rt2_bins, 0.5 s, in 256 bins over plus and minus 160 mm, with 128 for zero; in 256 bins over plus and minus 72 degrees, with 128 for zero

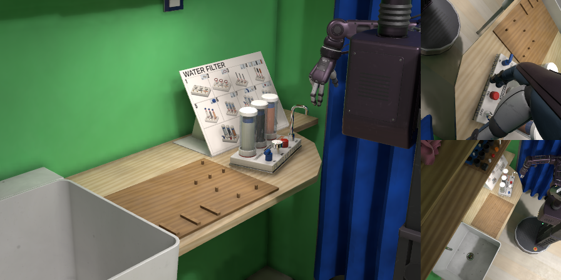R 369 -386 223, 6 -44 -90, 18 89 -42, 81, tips 13 -10 103, 20 88 105, 5 90 105, -8 34 55, -18 33 50. Base. Camera -371 1195 733, 56 -74 -36, -80 -60 0

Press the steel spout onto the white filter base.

1 128 128 128 128 128 128 0 128 128 128 128 128 128 128 128 128 128 128 128 128 128 128 128 128 128
